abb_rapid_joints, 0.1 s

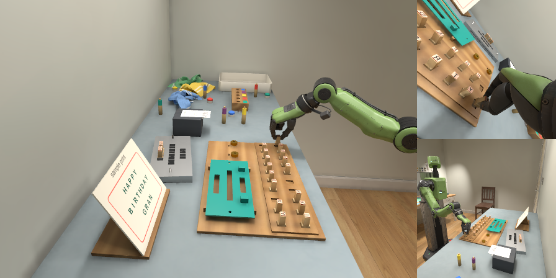R joints 42 6 76 -76 -20, 701 -240 54, 10 -29 -95, 98 20 4, 0, tips 15 35 124, 16 58 126, 6 44 68, -10 41 59. Torso joints 616. Base. Camera 701 744 482, 23 -88 -42, -96 -26 3
MoveAbsJ [42.3,6.4,76.4,-76.3,-19.8], vmax, fine, tool0;
g_MoveTo 0.4;
Set_thumb [14.8,35.5,124.1];
Set_index [15.9,58.0,125.5];
Set_middle [6.4,43.7,67.7];
Set_ring [-10.0,40.8,59.1];
Set_torso [616.2];
Set_base [0.0,0.0,0.0];

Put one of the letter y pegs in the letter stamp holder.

MoveAbsJ [45.0,7.3,78.4,-80.4,-18.6], vmax, fine, tool0;
g_MoveTo 0.0;
Set_thumb [16.7,49.9,119.6];
Set_index [18.7,44.2,120.7];
Set_middle [6.4,43.7,65.1];
Set_ring [-9.9,41.3,57.5];
Set_base [-0.3,0.0,0.0];
